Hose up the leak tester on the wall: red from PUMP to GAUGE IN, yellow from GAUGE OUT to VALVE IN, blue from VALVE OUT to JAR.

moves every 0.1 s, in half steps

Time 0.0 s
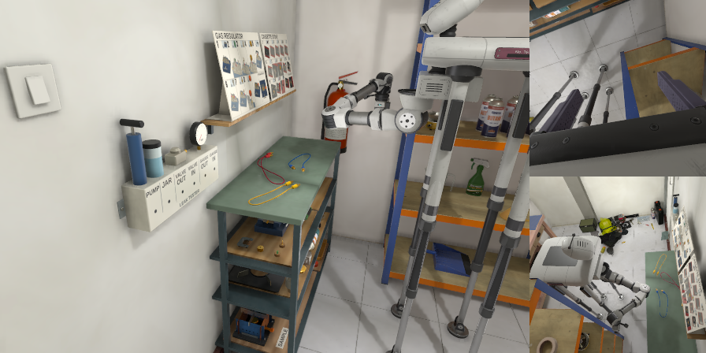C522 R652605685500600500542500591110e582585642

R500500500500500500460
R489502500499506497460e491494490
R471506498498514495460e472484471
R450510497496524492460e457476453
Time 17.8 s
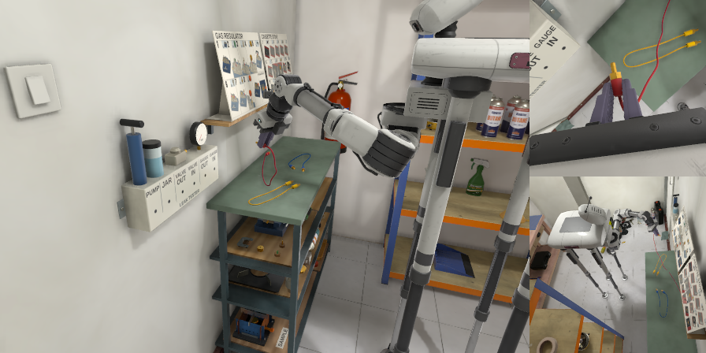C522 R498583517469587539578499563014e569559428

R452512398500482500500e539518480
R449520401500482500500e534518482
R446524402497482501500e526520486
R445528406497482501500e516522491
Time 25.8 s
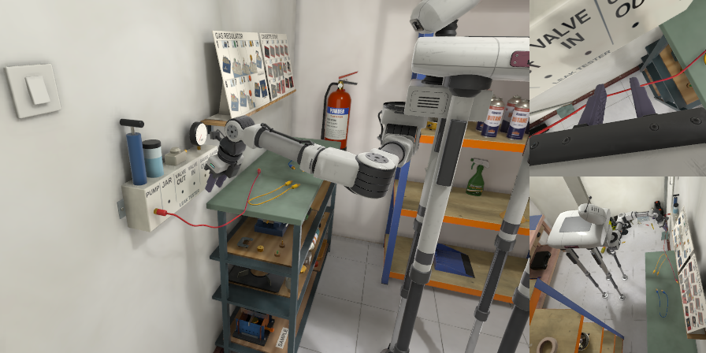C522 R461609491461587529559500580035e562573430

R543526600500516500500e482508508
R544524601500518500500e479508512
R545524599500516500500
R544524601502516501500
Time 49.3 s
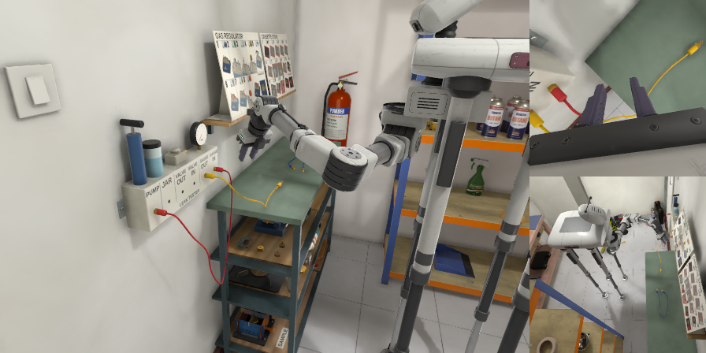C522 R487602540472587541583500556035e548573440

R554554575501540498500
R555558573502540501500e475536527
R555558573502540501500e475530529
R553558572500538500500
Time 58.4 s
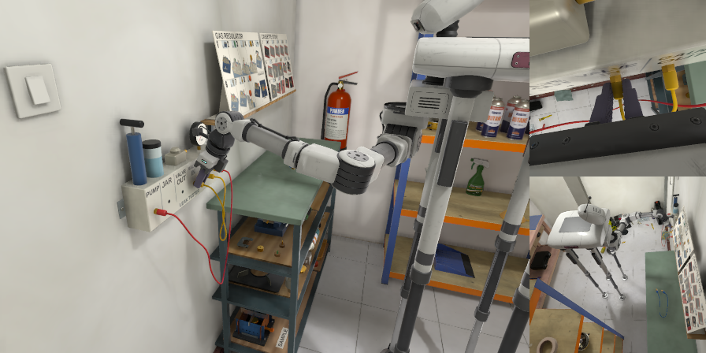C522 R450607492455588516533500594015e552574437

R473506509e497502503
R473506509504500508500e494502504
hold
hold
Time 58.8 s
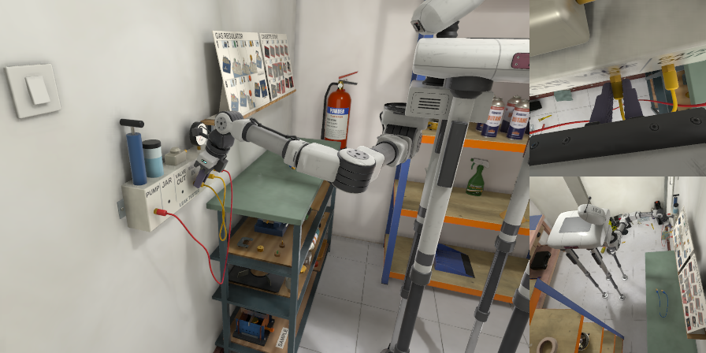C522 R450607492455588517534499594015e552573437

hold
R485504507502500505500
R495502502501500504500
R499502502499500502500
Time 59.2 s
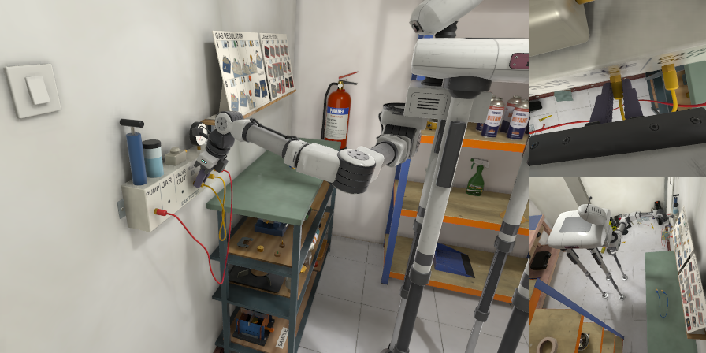C522 R450607492455588517534500594015e552573436

R502500501
hold
hold
R502500501500500500516
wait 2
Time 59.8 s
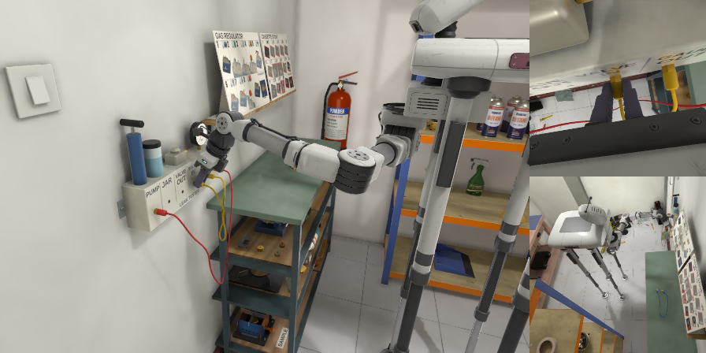C522 R450607492454587516533500594016e553573436

hold
hold
hold
R507488498500500500514
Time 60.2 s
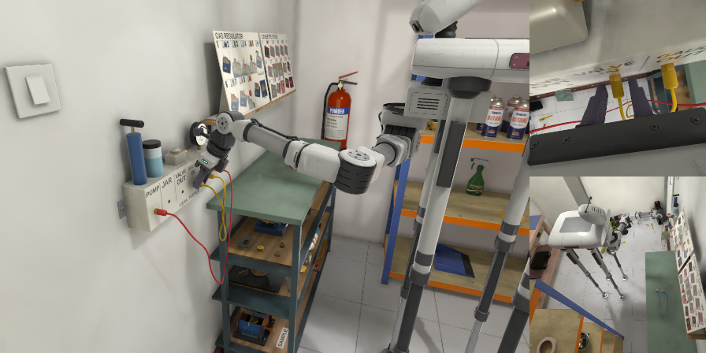C522 R450607492454588516534500594038e553573436

R523466495500498500500
R540452508502492501500e520472486
R557454536500484500500e516460491
R562466563500480500500e504464499
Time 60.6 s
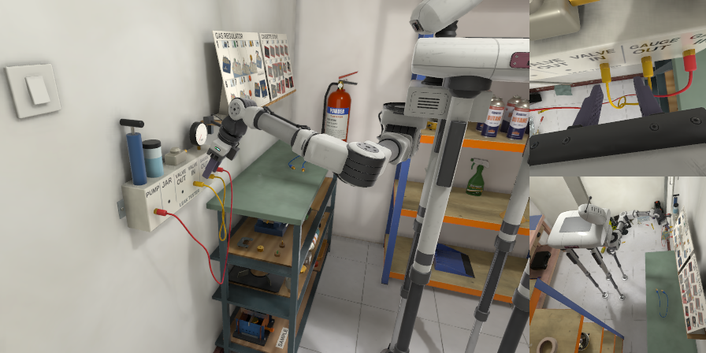C522 R460598497453587513526500597045e556567434

R563486580500480500500e490472511
R560496587500480500500e481474517
R559500589501482498500e472474526
R559500591501482498500e464470534
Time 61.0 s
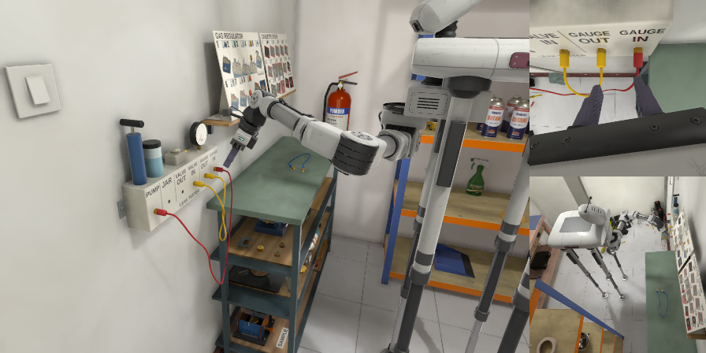C522 R471596513451587507514500599045e553562437

R559502591500482500500e460472539
R559506591500480500500e456472546
R557508591500480500500
R557512589500482500500
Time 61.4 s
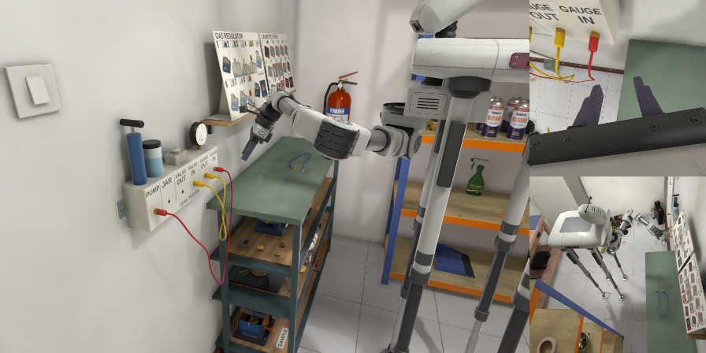C522 R485598534451587499498500600045e543556447

R557516589501482498500e446482572
R557522589501480498500e446482580
R557524589500480500500e446486591
R558528587500482500500e448496596
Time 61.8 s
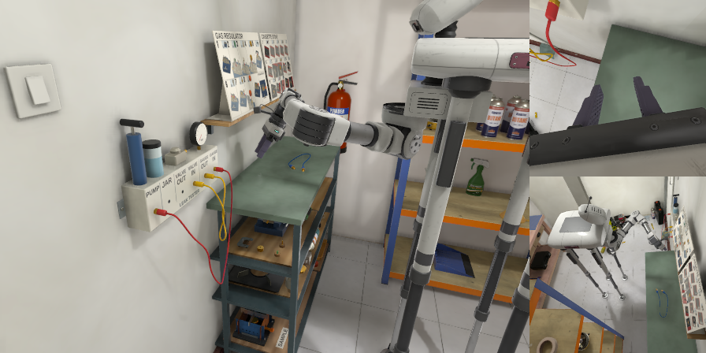C522 R496601550451587492485500599045e532552464

R556532586502482501500e454500598
R554536585502480501500e458504604
R556538586500480500500e468490614
R556538586500482500500e479478618
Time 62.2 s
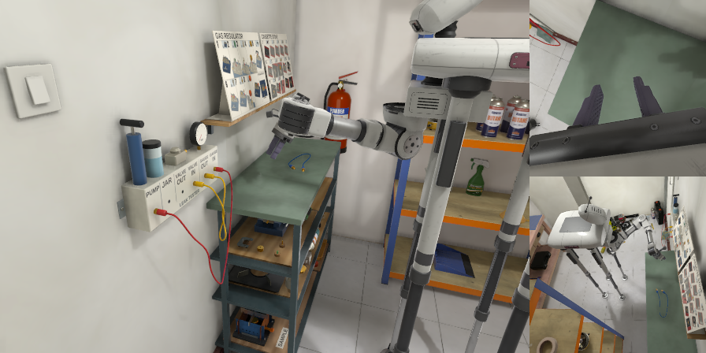C522 R508609568453587486471500596045e523552487

R555536584500482500500e485490618
R555536584501482498500e488512615
R556538586501482498500e499506621
R556538586500480500500e510494620
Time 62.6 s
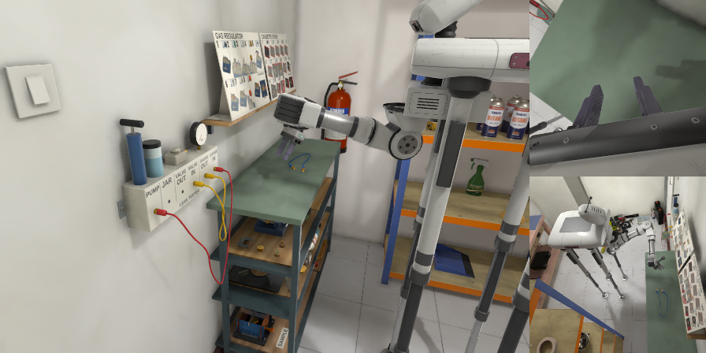C522 R521618589456587478457501590045e521551513

R556536586502480501500e515508618
R554536585502482501500e518526611
R555540584500482500500e528518610
R557538584500482500500e539508610
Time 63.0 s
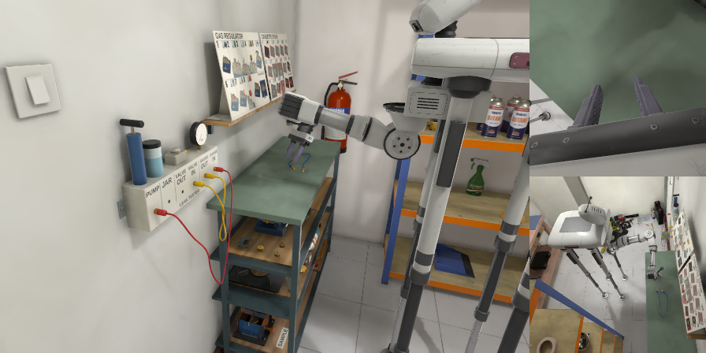C522 R533626607459587472444500583045e525554537

R556536586500482500500e543520605
R557536584500482500500e546532597
R555538584500482500500e555524594
R549534575502484501500e557512582
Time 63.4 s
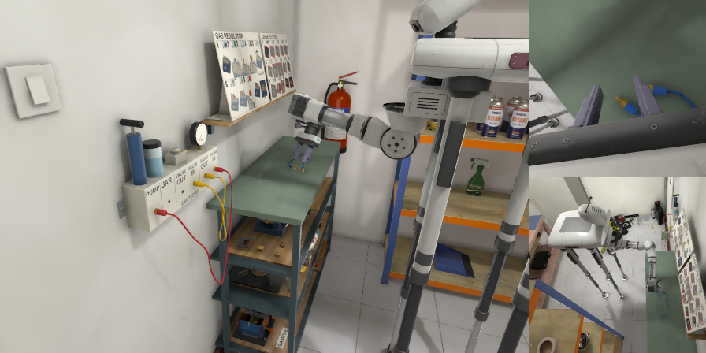C522 R545634625463586466434501575045e536559559

R538524558502488501500e546516561
R523516536502492501500e528516535
R509508516
hold
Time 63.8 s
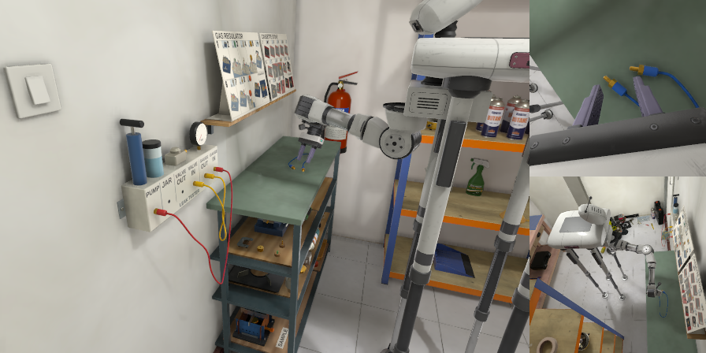C522 R549637631464586465430500571045e543561569

hold
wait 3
R498498499
hold
hold
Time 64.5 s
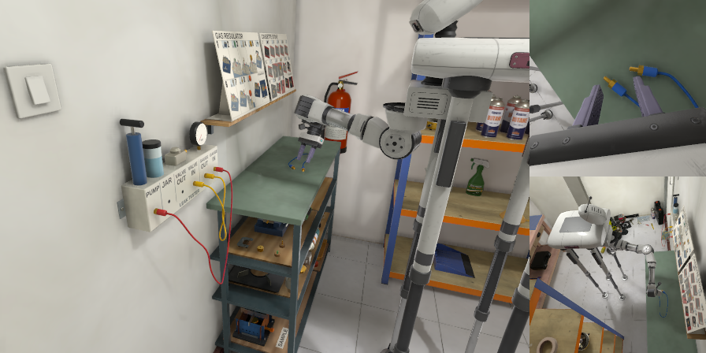C522 R549636631464587465430500571045e543561568

hold
R501516496
R503532492
R501540492
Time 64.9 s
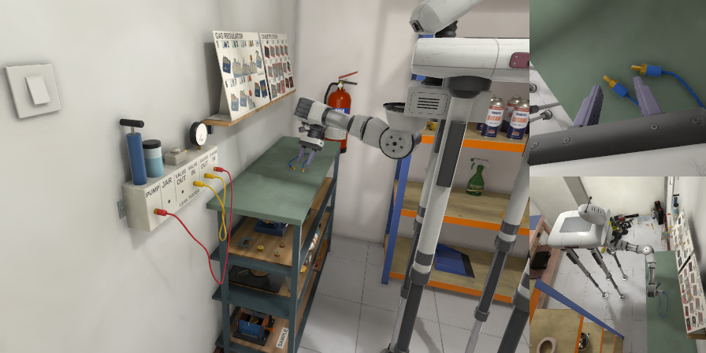C522 R549641630464587465430500571045e542563568

R499540496500498500500
R499534497
R500526500e503506503
R500512500e503498503
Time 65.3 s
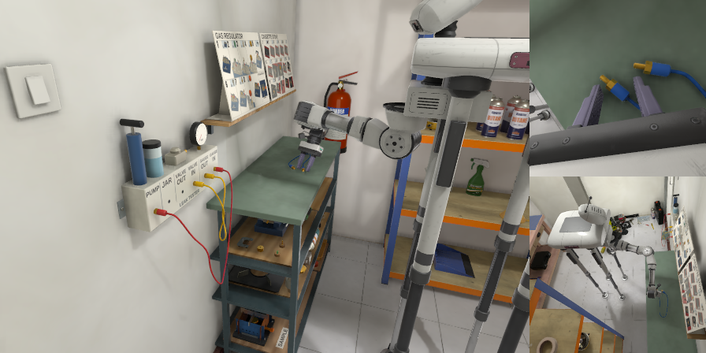C522 R549647630464586465429500571045e542567569

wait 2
R500502500500500500460
R500502500500500500460
R500502500500500500460
R500502500500500500460
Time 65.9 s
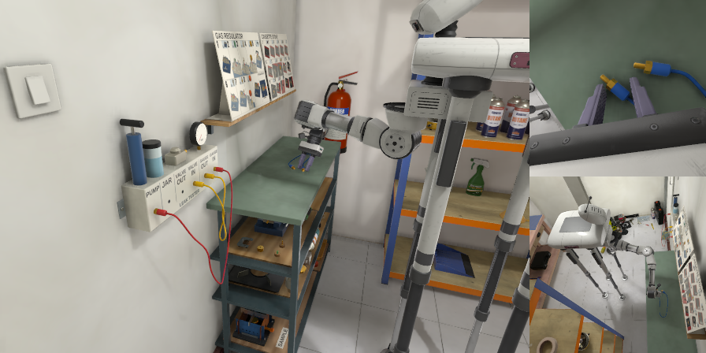C522 R549647630464586465429500571029e542566569

R500502500500500500471
hold
hold
hold
R500496500
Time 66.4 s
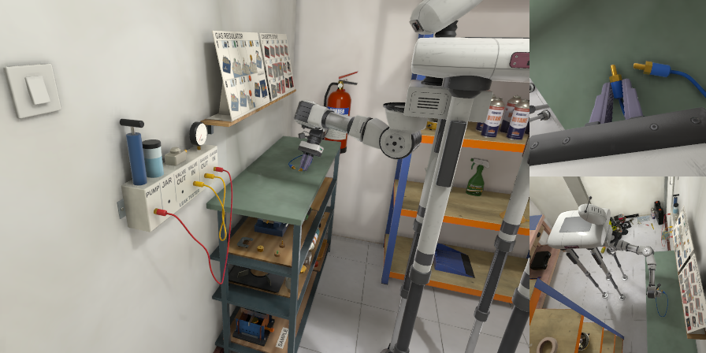C522 R549647630464586465429500571015e542566569

R500486500
R498460495500502500500
R495426485500506500500
R488408468500508500500e477436458
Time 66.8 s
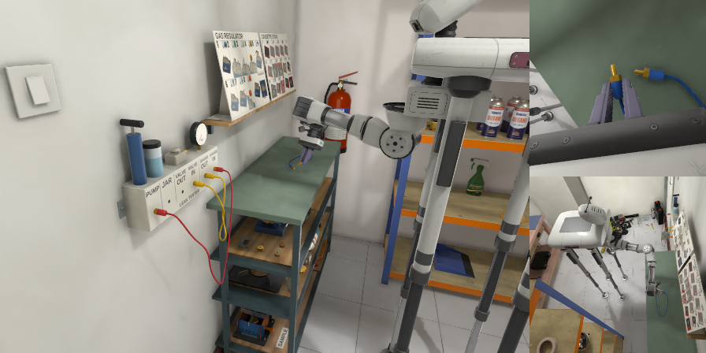C522 R548636628463587466431500573015e541562566

R478410448500508500500
R472420430499510502500
R467428420501510503500
R465434413501508504500e471438411
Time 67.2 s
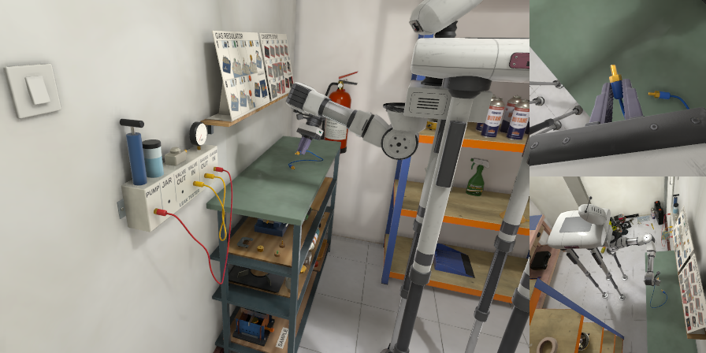C522 R542619613460586470437498578015e533548551

R464438411501506504500e476438406
R462442410501506504500e482444402
R463446408501506504500e486450397
R463448408501506504500e485472393
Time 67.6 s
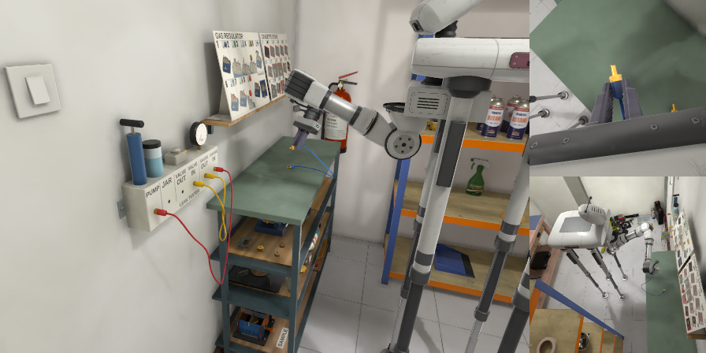C522 R535609596456585472440495580015e529536530

R463446408501506504500e484490390
R461446407501506504500
R461444407500508506500
R462442410500508506500
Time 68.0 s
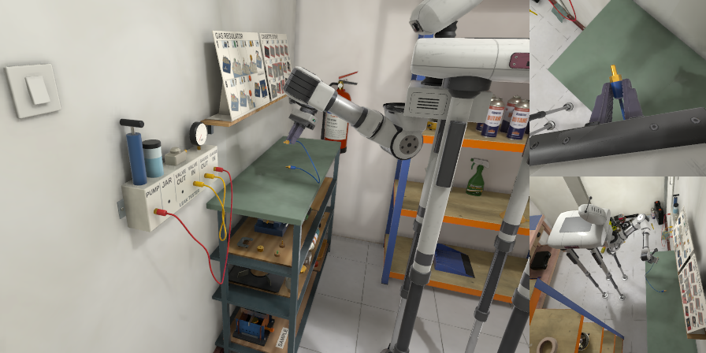C522 R527597576451584476445492583015e528532505

R464440412500506506500
R465436415500506506500e536476390
R465430419500508506500e541480392
R468424425500510506500e544488397
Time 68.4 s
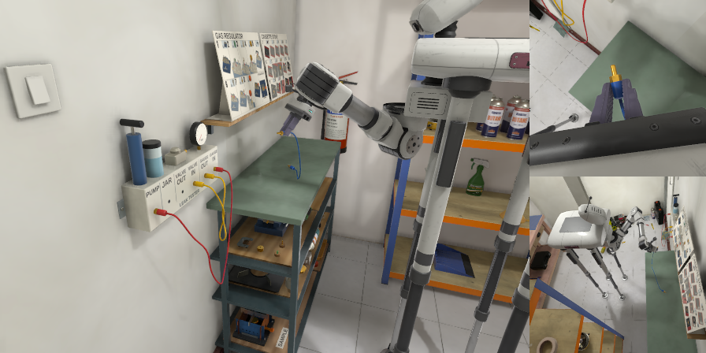C522 R519581556446582480451489587015e535528481

R468418429500510506500e545496406
R469414433499510508500e544502414
R469410438501512509500e544506425
R472408441500512511500e543506433
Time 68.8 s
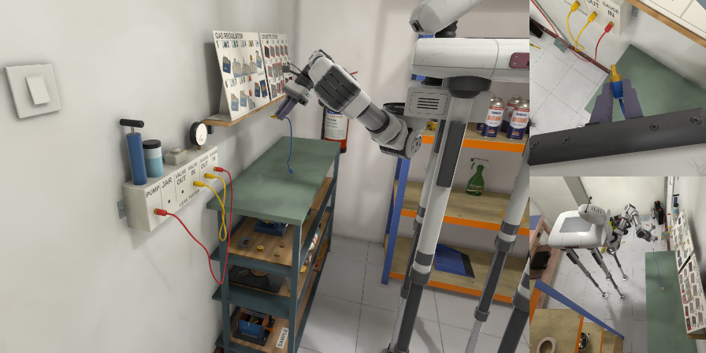C522 R512562542440578486460485591015e544528462

R474406444500512511500e540506442
R473404446498512510500e537506452
R475402446499512508500e534506459
R477402447498512510500e531504467
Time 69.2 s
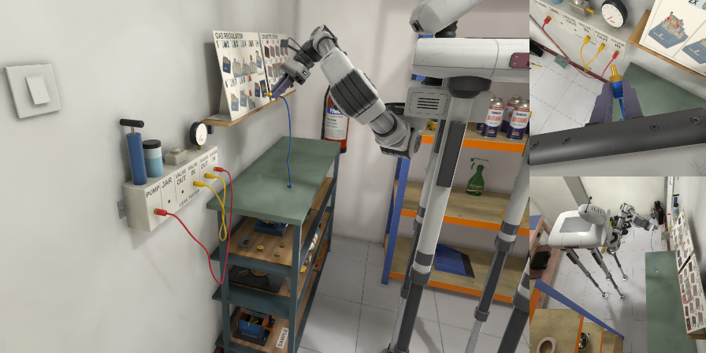C522 R507542531434574492470483594015e552530452

R478402449500512511500e527502472
R478402449498512510500e520502480
R480400448499512508500e509506488
R481414446498512506500
